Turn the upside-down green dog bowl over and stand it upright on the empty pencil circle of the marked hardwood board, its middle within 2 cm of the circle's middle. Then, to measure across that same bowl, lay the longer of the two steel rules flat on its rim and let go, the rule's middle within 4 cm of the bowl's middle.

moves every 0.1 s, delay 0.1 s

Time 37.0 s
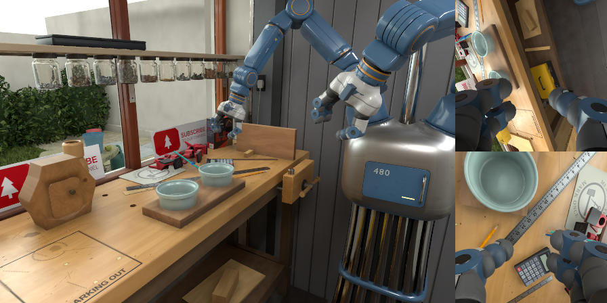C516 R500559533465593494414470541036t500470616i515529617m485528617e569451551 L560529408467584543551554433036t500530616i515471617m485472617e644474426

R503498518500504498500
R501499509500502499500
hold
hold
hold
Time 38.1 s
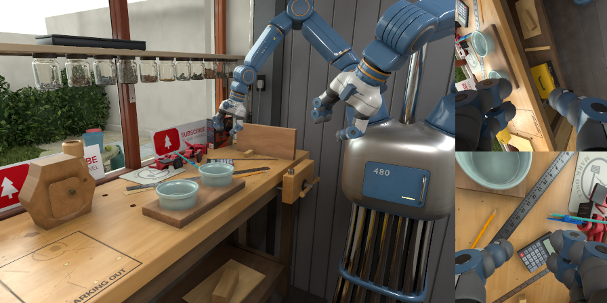C516 R501559542468595495416474547036t500470616i515529617m485528617e571451555 L560529408467584543551554433036t500530616i515471617m485472617e644474426

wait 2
Rt500497502i500503502m500503502
Rt500485505i500514504m500515504
Rt500470504i500527504m500526504
Rt500466499i500537499m500536499
Rt500471496i500529497
Ri500520495m500521495
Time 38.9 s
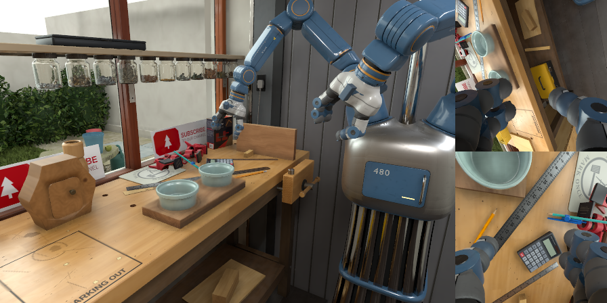C516 R501559542468595495416474547081t500446621i515551622m485550622e571451555 L560529408467584543551554433036t500530616i515471617m485472617e644474426

Rt500490497i500510497
Rm500506498
Rt500499499i500501499m500501499
R500501500500501499500t500506500i500493500m500493500
R500502500500503499500t500512500i500488500m500488500
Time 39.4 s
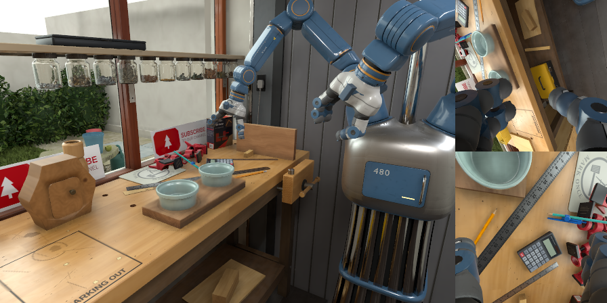C516 R501559542468595495416474547115t500428616i515570618m485570617e571451555 L560529408467584543551554433036t500530616i515471617m485472617e644474426

R500505500499506497500t500512500i500489500m500489500
R500507500498509495500t500510499i500490499m500490499
R500510500498512494500t500510499i500490499m500490499
R500512500498514493500t500511499i500490499m500489499
R500513500498515492500t500512498i500489498m500488497
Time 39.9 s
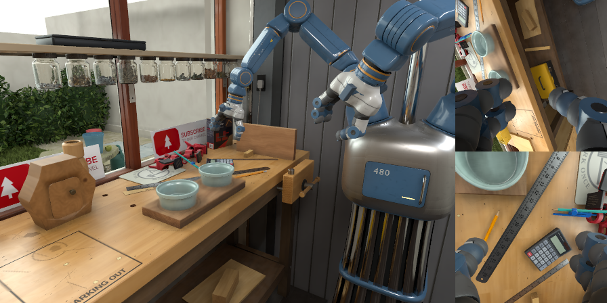C516 R501562542474597497422481559089t500443616i515555618m485554617e567454555 L560529408467584543551554433036t500530616i515471617m485472617e644474426

R499513500498515491500t500512496i500488496m500487495
R499513500498515491500t500513494i500487494m500487493
R500513500498515492500t500513493i500487493m500488494
R500513501498514493500t500502500i500498500m500498500
R500514501499512493500t500499500i500500499m500499500
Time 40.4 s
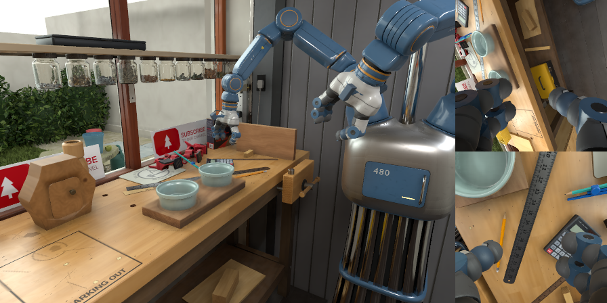C516 R501570541490599498440495580054t500461611i515538612m485537611e560462555 L560529408467584543551554433036t500530616i515471617m485472617e644474425

R500515500499510495500t500503498i500496498m500496499e490516504
R500515500499507496500t500503497i500496497m500496498
R500515501499505497500t500504497i500496498
R501516500t500501499i500499500m500498499e494514506
R500517500500502499500t500506497i500496498m500494498e495514507
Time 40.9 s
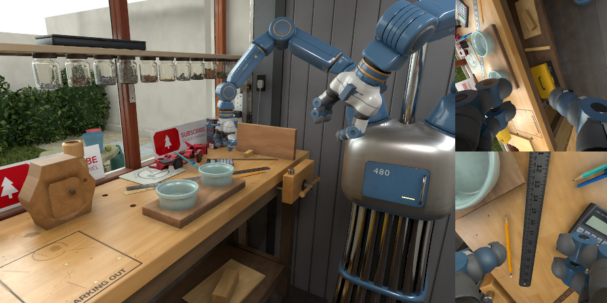C516 R501578542500600497455502589046t500464608i515534610m485533610e555470557 L560529408467584543551554433036t500530616i515471617m485472617e644474426

R500517501500503499500t500501500i500499500m500499500
R500514500t500504499i500496499m500497499
R500512500500501500500t500500501i500500501m500502501
R501509500500501499500
R501505500
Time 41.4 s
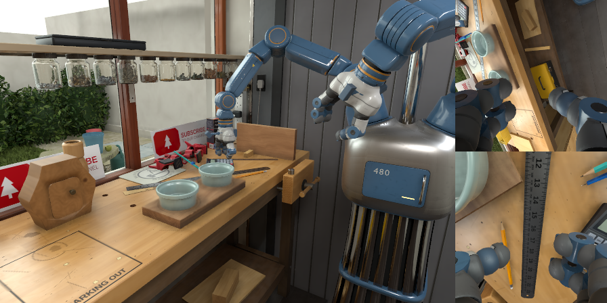C516 R500587541501600497459503591040t500468607i515531609m485530609e552477558 L560529408467584543551554433036t500530616i515471617m485472617e644474425

R500502501499501500500m500501500
hold
R500500500
hold
hold
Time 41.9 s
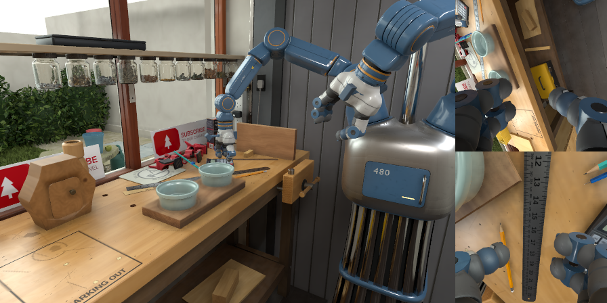C516 R501589541502600496460504591042t500467608i515531610m485532609e551478559 L561529408467584543551554433036t500530616i515471617m485472617e644474425

R500503500
R501508501
R501515501
R500522500501499500500
R500525500
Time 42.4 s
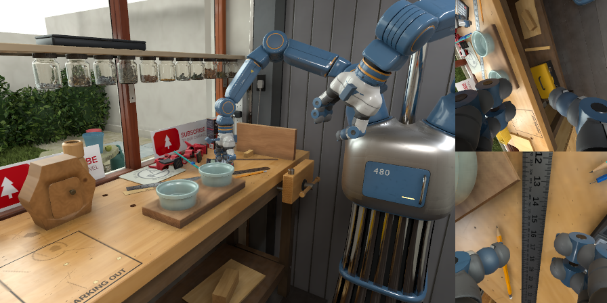C516 R501594542502600496460504591042t500467608i515531610m485532609e550481559 L561529408467584543551554433036t500530616i515471617m485472617e644474425

R500524500
R500520500
R501515500
R501509501
R501505501
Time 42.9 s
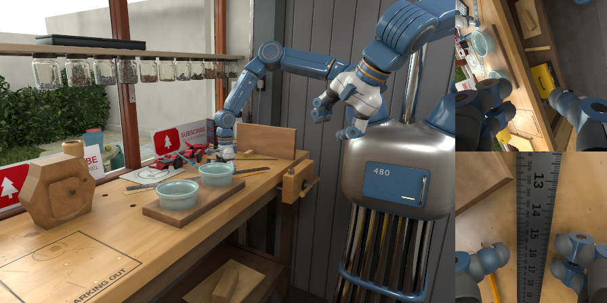C516 R501605541502600497459503591042t500467608i515531610m485532609e546490558 L560529408467584543551554433036t500530616i515471617m485472617e644474426

R500502501
R500501500
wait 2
Rt500504500i500496500m500496500
Rt500505500i500495500m500495500
Ri500495500m500495500
Rt500505500i500495500m500495500
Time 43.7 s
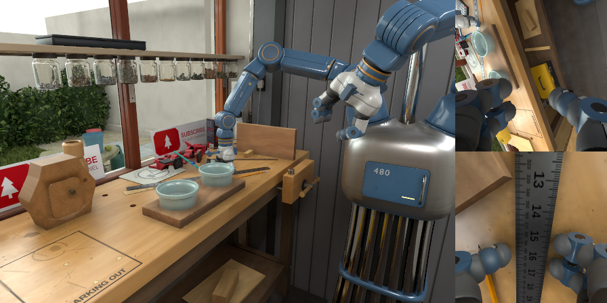C516 R501606541501600497459503591037t500470608i515529610m485529609e546491558 L561529408467584543551554433036t500530616i515471617m485472617e644474425

Rt500505500i500495500m500495500
Rt500505500i500495500m500495500
Rt500505500i500499500m500495500
Rt500505500i500501500m500495500
Rt500505500m500497500
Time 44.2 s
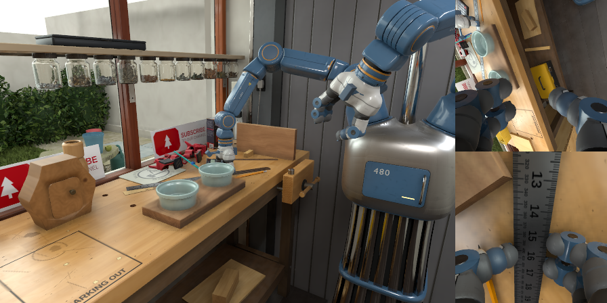C516 R501606542501600497459503591025t500476608i515524610m485523610e546491558 L561529408467584543551554433036t500530616i515471617m485472617e644474425

Rt500505500m500500499
Rt500505500m500500499
R500501501t500505500
R500500501t500505500
Rt500506500
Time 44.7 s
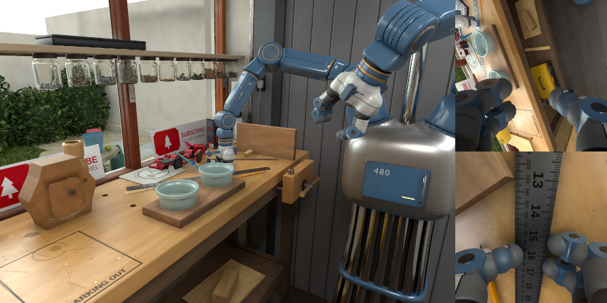C516 R501605541502600497459504591021t500481609i515525610m485524610e546491558 L561529408467584543551554433036t500530616i515471617m485472617e644474425

R500502501t500507499
Rt500507499
R500502502t500508498m500499499
Rt500508497
R499502503t500504497i500498499m500497499
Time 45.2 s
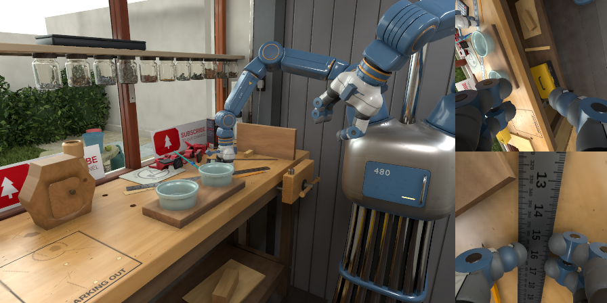C516 R501605541502600497459504591019t500485611i515526610m485526610e546491558 L561529408467584543551554433036t500530616i515471617m485472617e644474425

Rt500505495i500496498m500495498
R500501502
R500501501
hold
hold
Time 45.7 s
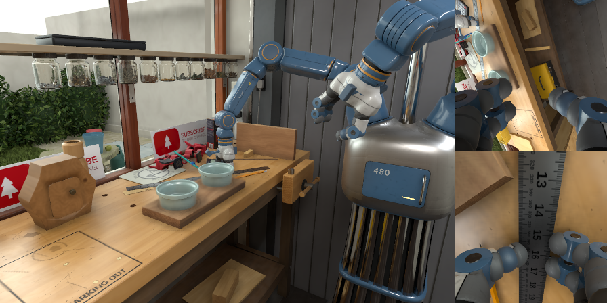C516 R501605542502600497459503591019t500485609i515527610m485526610e546491558 L561529408467584543551554433036t500530616i515471617m485472617e644474425

R500499500
R500497501
R500493501
R502488501
R503481501
R503474501
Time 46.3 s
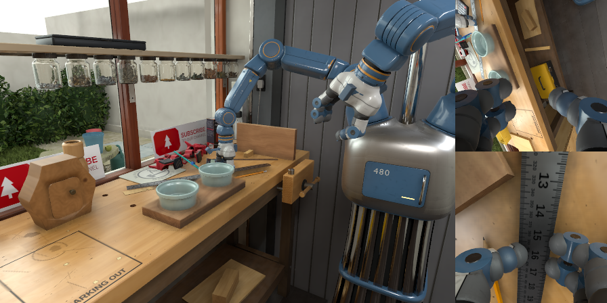C516 R501602542502600497459503591019t500485609i515527610m484526610e547488558 L560529408467584543551554433036t500530616i515471617m485472617e644474425

R505467500
R507463499
R508463494
R508467486499499501500
R505474476
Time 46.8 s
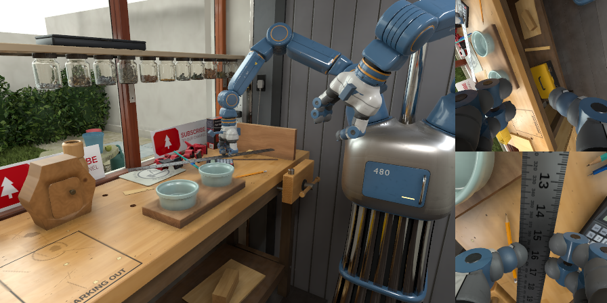C516 R505583540502600497459503591019t500485609i514527610m484526610e553474559 L560529408467584543551554433036t500530616i515471617m485472617e644474426

R502481468
R499488460500499501500
R496493455500498501500
R493497453499498501500
R491499454e488508475
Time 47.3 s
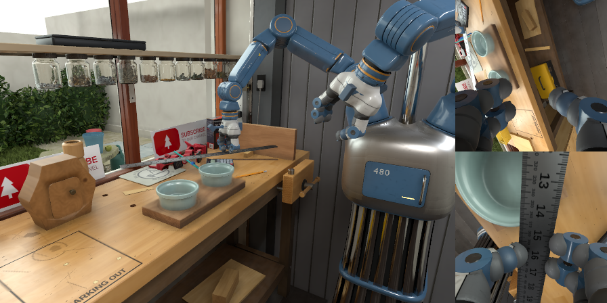C516 R504576519501600497456503590019t500485609i514527610m484526610e554468550 L560529408467584543551554433036t500530616i515471617m485472617e644474425

R490500454499499501500e488509473
R488501455
R486501458
R485502460
R483503463
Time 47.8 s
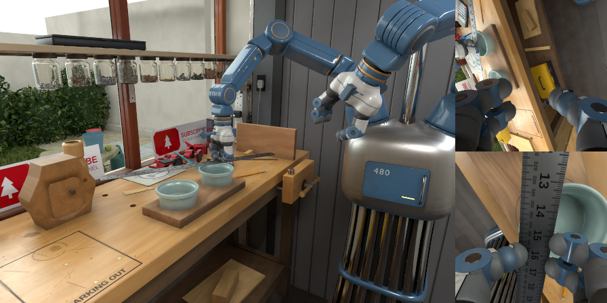C516 R497576494500600496455504589019t500485609i514527610m484526610e547475536 L560529408467584543551554433036t500530616i515471617m485472617e644473425

R482505466
R482506469
R483507473
R486507479
R489506485
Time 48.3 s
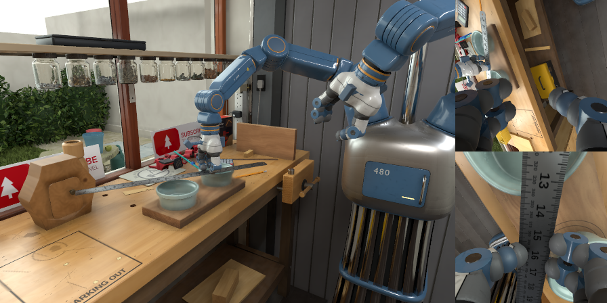C516 R488580477501600496455504589019t500485609i514527610m484526610e541488523 L560529408467584543551554433036t500530616i515471617m485472617e644473425

R492504491
R495502495
R498500498499500502500
hold
R500499501
